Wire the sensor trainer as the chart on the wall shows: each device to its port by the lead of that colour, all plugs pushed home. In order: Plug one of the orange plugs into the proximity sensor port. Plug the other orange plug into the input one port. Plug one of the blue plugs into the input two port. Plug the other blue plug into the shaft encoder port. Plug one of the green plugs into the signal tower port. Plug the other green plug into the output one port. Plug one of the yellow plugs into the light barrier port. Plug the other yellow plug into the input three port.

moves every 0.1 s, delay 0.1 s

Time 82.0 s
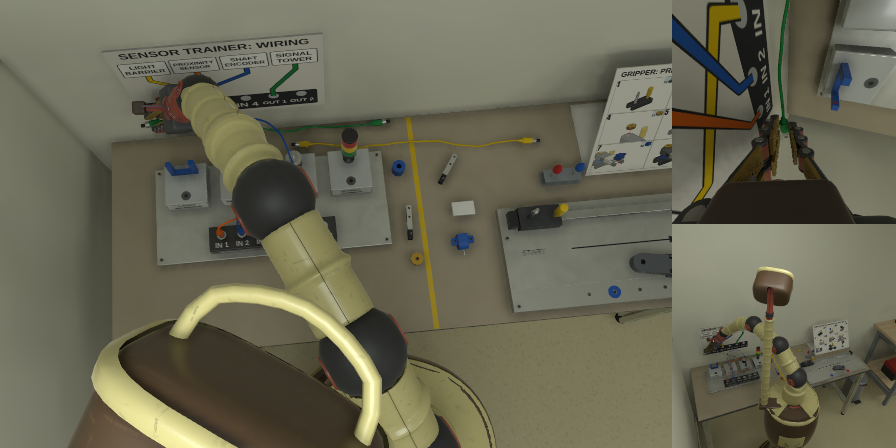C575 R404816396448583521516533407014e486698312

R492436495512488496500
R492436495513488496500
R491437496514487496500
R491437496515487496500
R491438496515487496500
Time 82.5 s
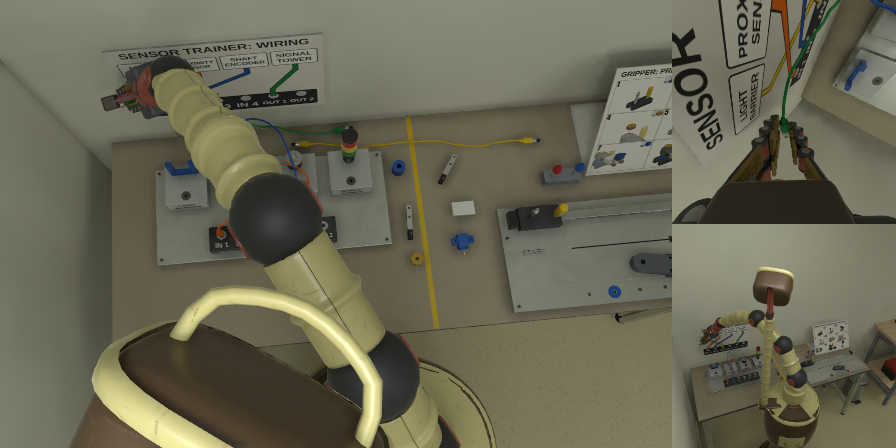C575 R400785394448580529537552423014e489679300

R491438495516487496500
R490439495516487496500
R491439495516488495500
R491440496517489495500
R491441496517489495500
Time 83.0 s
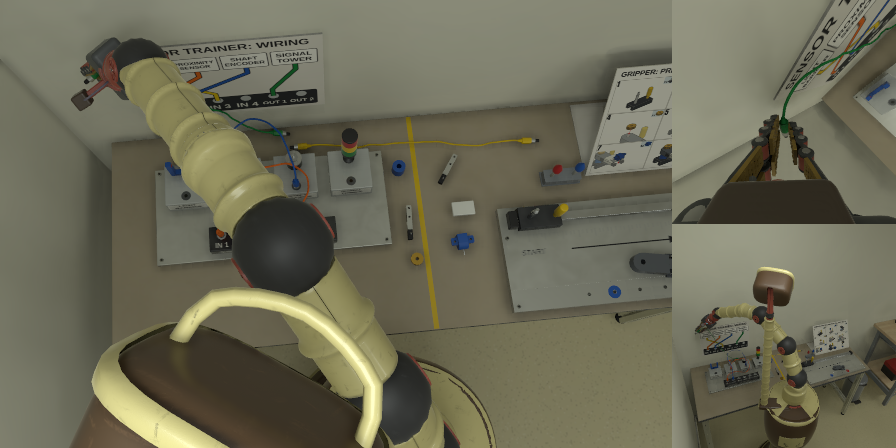C575 R395755392446575539556566450014e492666289

R491441496517489496500
R492441494517489495500
R492442492517490495500
R492442489517490495500
R494443483517490494500
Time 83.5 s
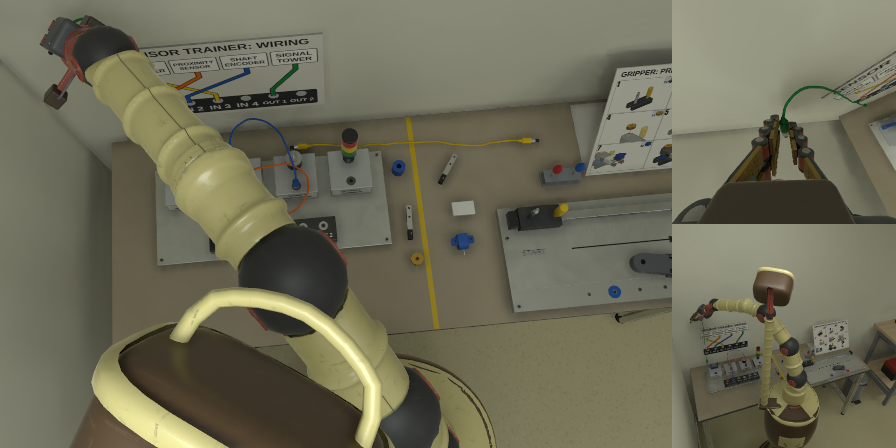C575 R391726390444566550568571483014e496657278

R495447474517489494500
R498450465516489493500
R500459456514488492500
R503468450513488490500
R505480445512487489500
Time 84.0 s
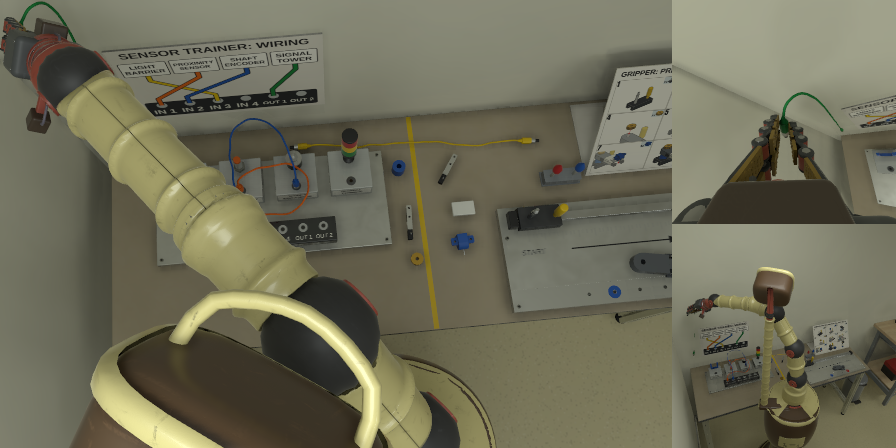C575 R389703374441558556577562517014e503647263

R506489442511487489500
R508496440509487488500
R509500439509487488500
R510502438509487489500
R510505438509486489500
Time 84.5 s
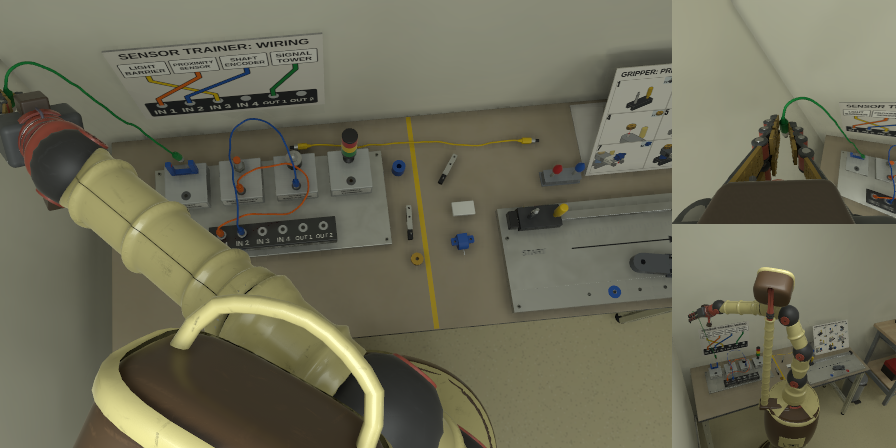C575 R393699344439558555579540545014e516640246

R511509439508486489500
R512513440507486489500
R513520443507486489500
R515527447506486489500
R516535456505488488500
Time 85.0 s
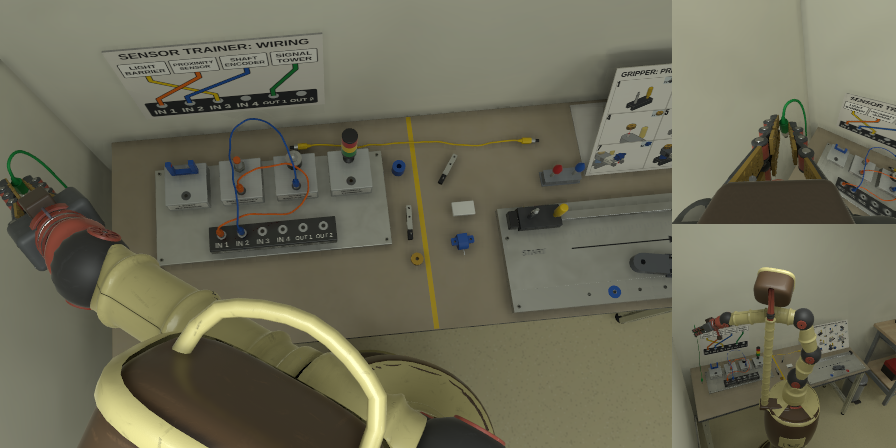C575 R399706315438561549571517568014e530638233

R517542468503490488500
R515543479502493488500
R512537488501495490500
R509524493500497493500
R506510496
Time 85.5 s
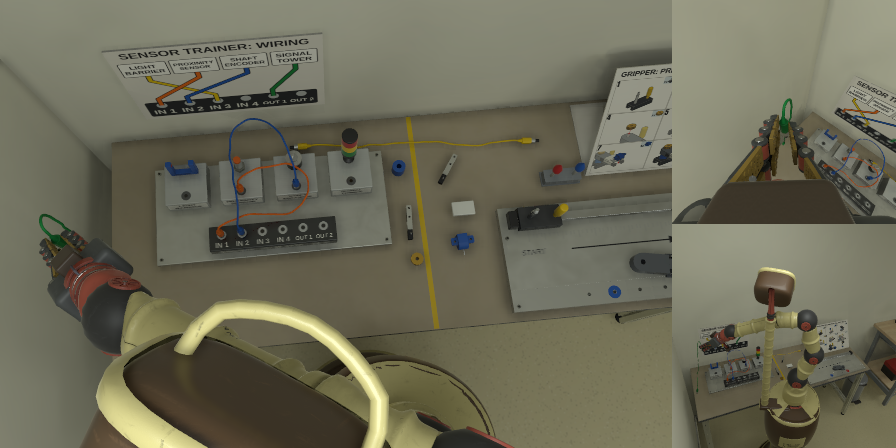C575 R406725303443570544562501578014e533639231

R503501498
hold
hold
hold
hold
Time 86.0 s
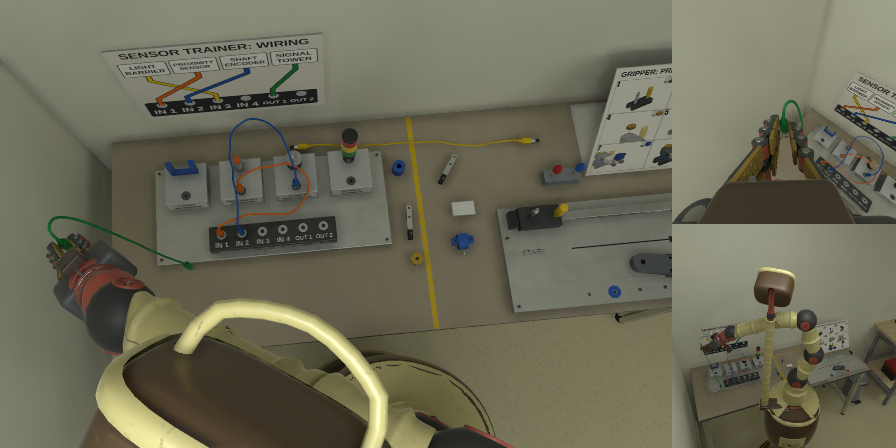C575 R407727303444571543562500579014e533639231

R501498498
hold
hold
hold
hold
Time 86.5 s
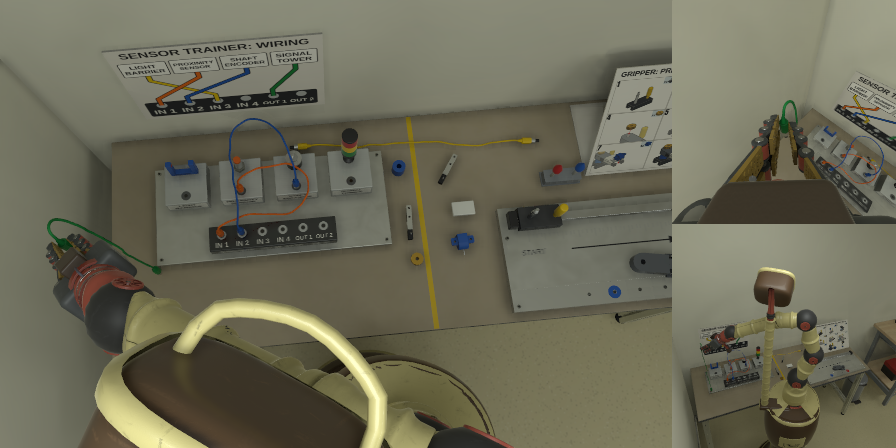C575 R407727303444571543562500579014e533639231

hold
hold
hold
hold
hold
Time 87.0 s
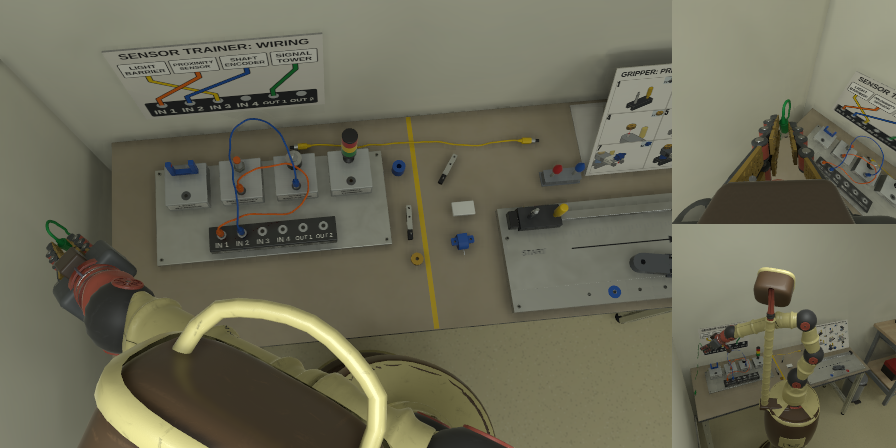C575 R407727303444571543562500579014e533639231

hold
hold
hold
hold
hold
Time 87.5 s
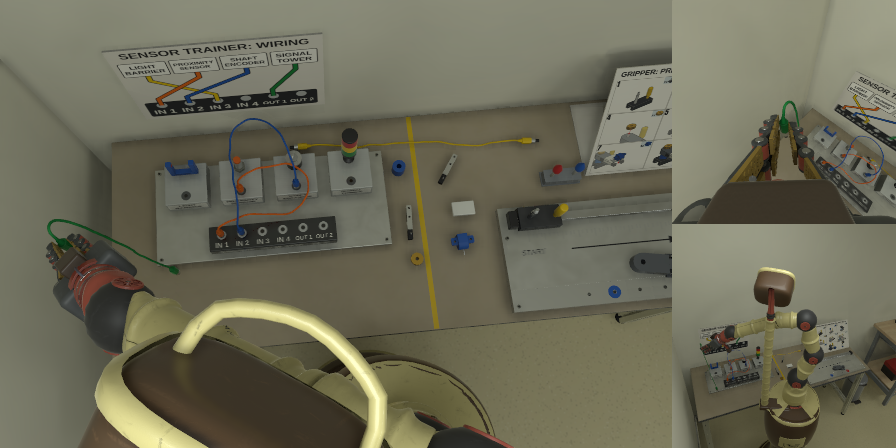C575 R407727303444571543562500579014e533639231

hold
hold
hold
hold
hold
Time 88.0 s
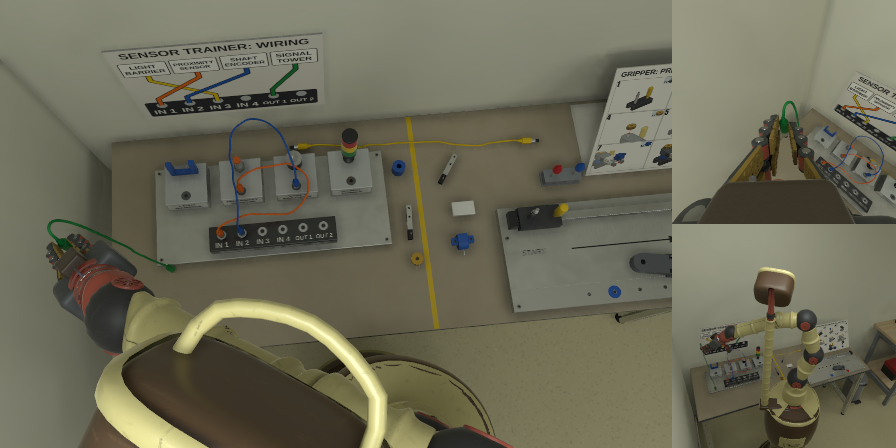C575 R407727303444571543562500579014e533639231

hold
hold
hold
hold
hold
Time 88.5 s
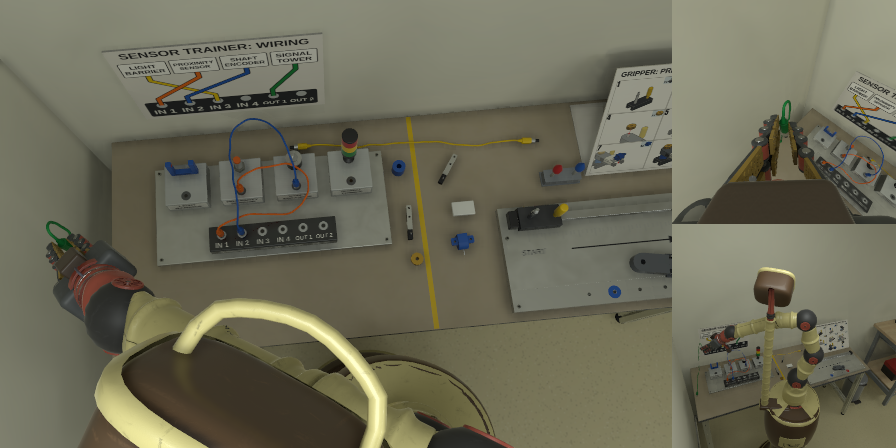C575 R407727303444571543562500579014e533639231

hold
hold
hold
hold
hold
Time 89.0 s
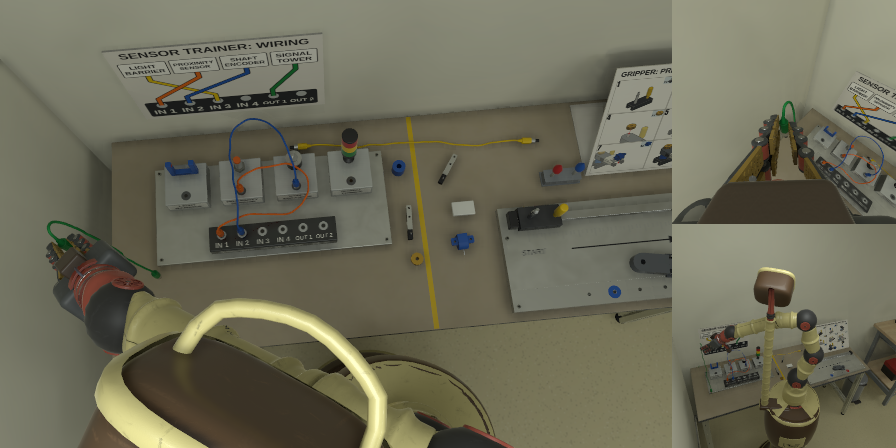C575 R407727303444571543562500579014e533639231

hold
hold
hold
hold
hold
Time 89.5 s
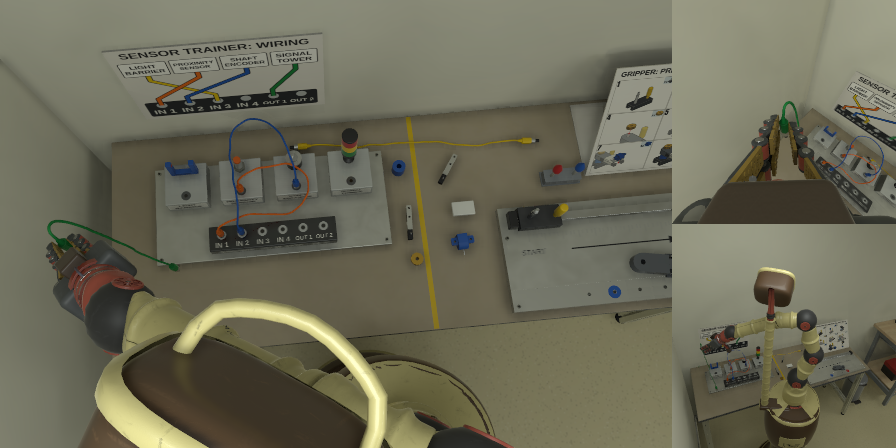C575 R407727303444571543562500579014e533639231

hold
hold
hold
hold
hold
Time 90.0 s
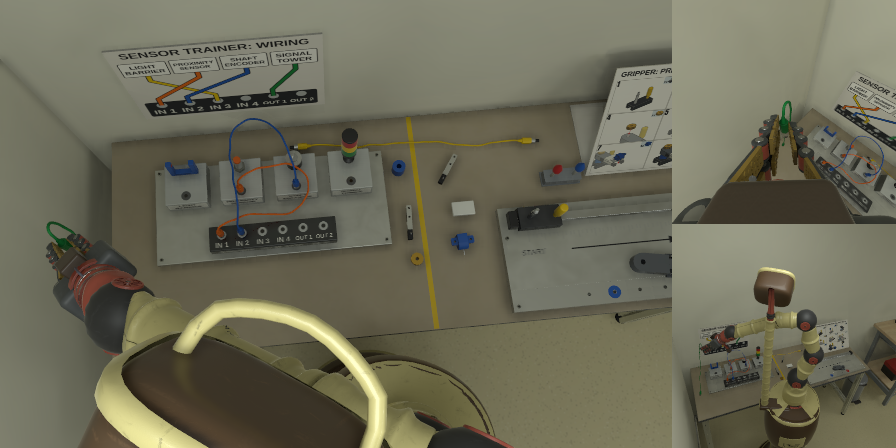C575 R407727303444571543562500579014e533639231

hold
hold
hold
hold
hold
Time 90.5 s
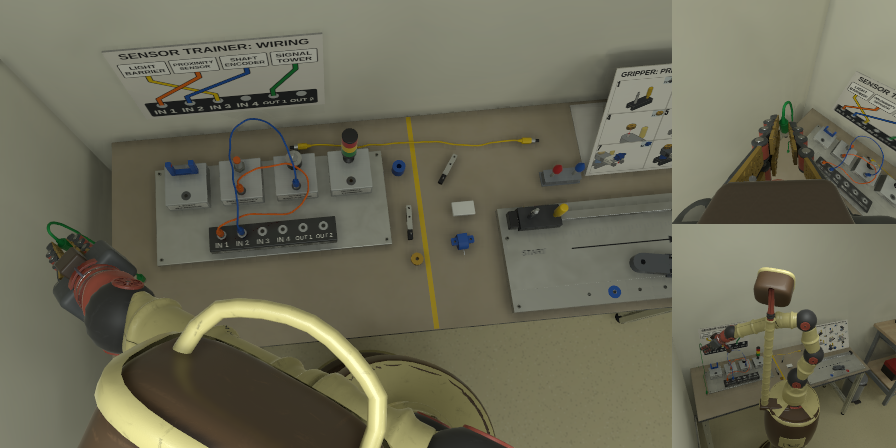C575 R407727303444571543562500579014e533639231

hold
hold
hold
hold
hold
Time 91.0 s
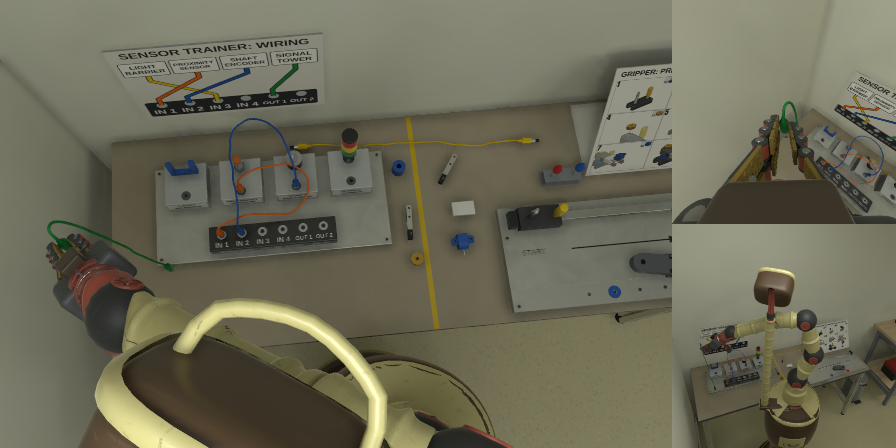C575 R407727303444571543562500579014e533639231

hold
hold
hold
hold
hold
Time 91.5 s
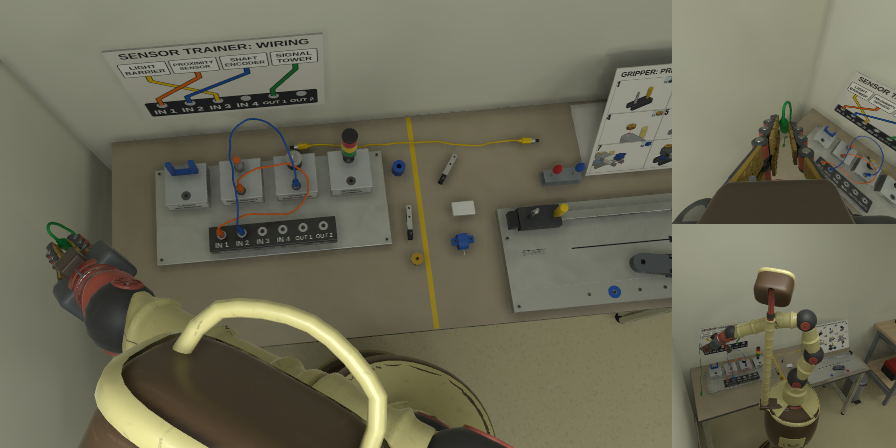C575 R407727303444571543562500579014e533639231

hold
hold
hold
hold
hold
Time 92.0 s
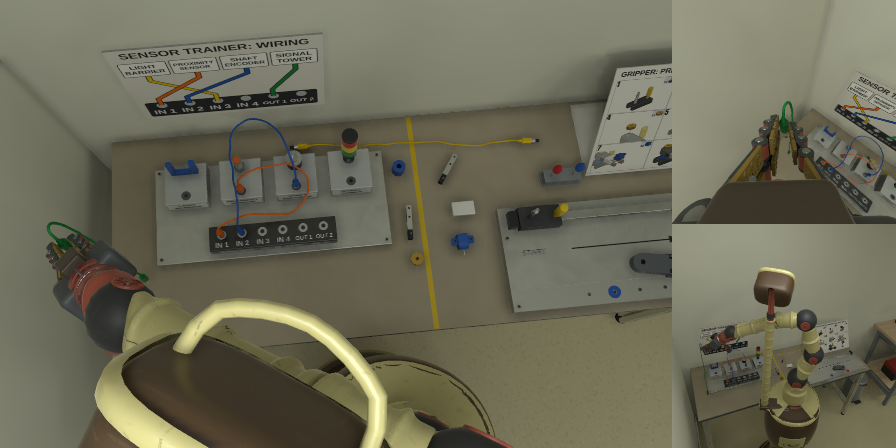C575 R407727303444571543562500579014e533639231

hold
hold
hold
hold
hold
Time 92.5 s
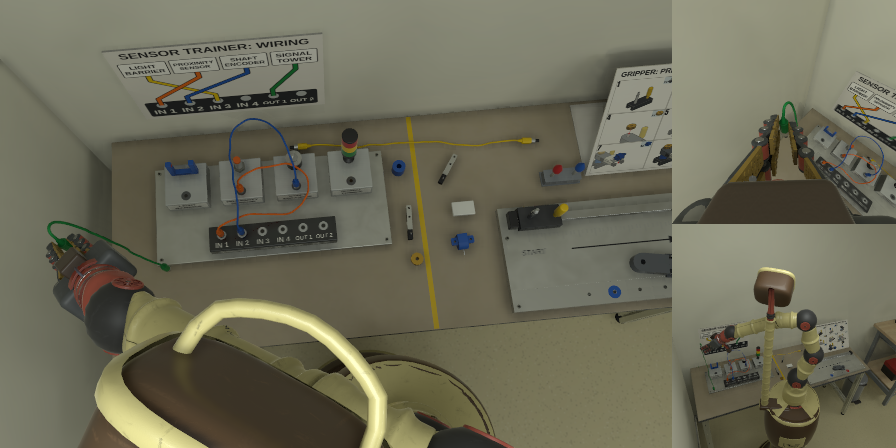C575 R407727303444571543562500579014e533639231

hold
hold
hold
hold
hold
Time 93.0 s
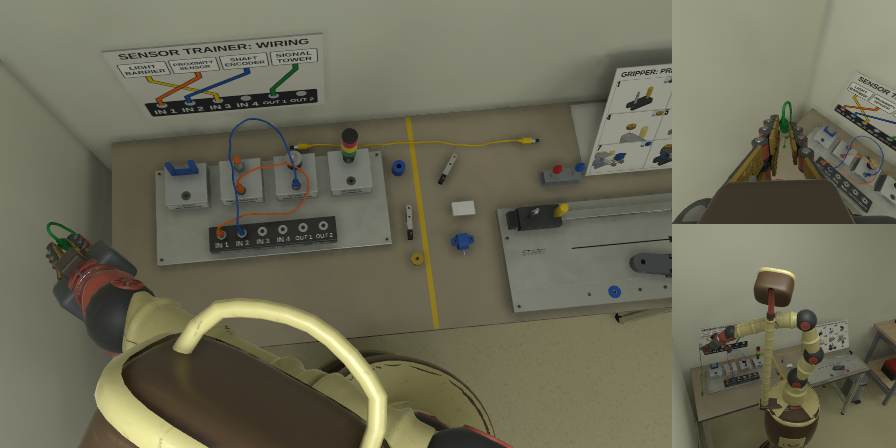C575 R407727303444571543562500579014e533639231

hold
hold
hold
hold
hold
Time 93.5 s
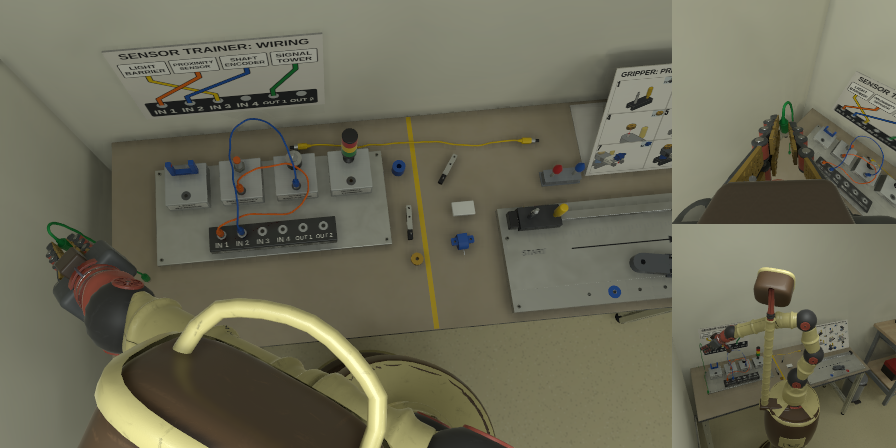C575 R407727303444571543562500579014e533639231

hold
hold
hold
hold
hold
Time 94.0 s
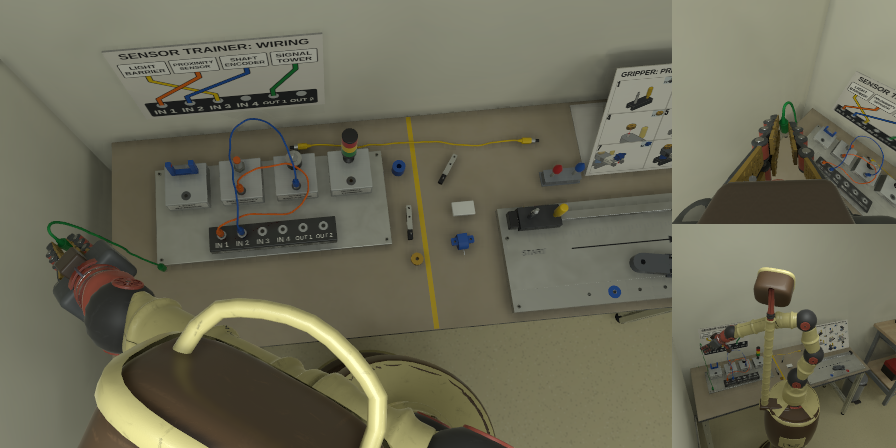C575 R407727303444571543562500579014e533639231

hold
hold
hold
hold
hold
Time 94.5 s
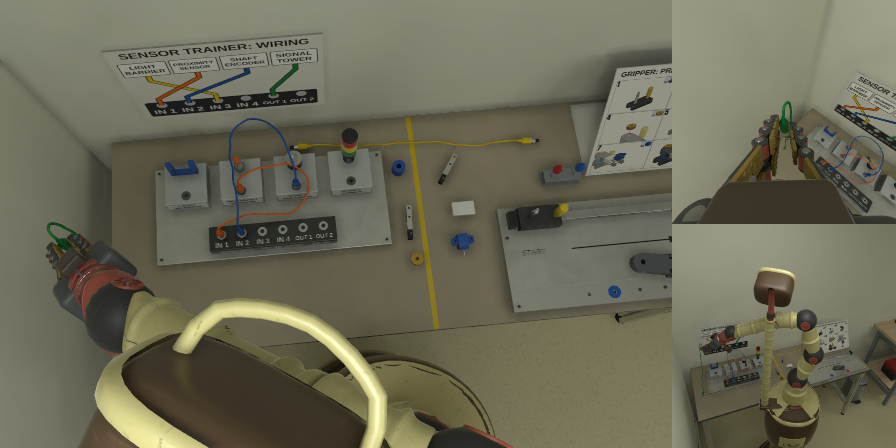C575 R407727303444571543562500579014e533639231

hold
hold
hold
hold
hold
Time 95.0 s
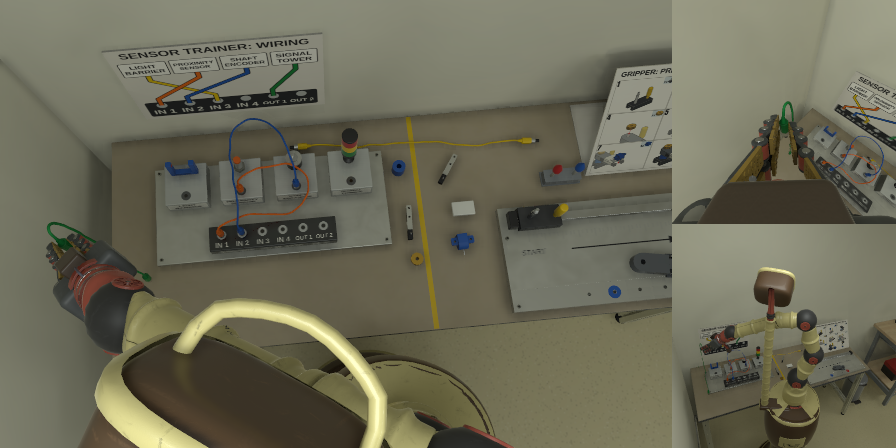C575 R407727303444571543562500579014e533639231

hold
hold
hold
hold
hold
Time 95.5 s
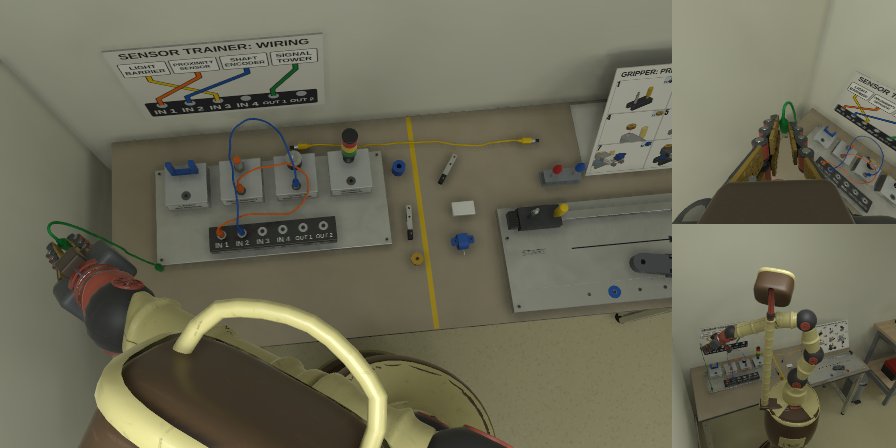C575 R407727303444571543562500579014e533639231

hold
hold
hold
hold
hold
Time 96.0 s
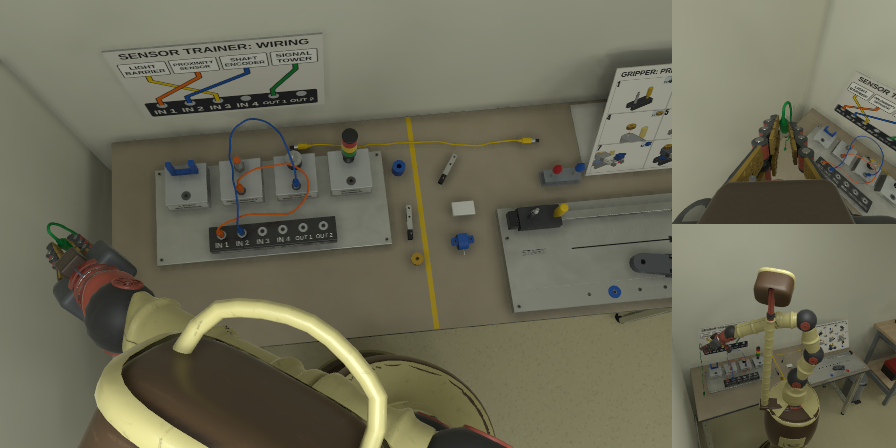C575 R407727303444571543562500579014e533639231

hold
hold
hold
hold
hold
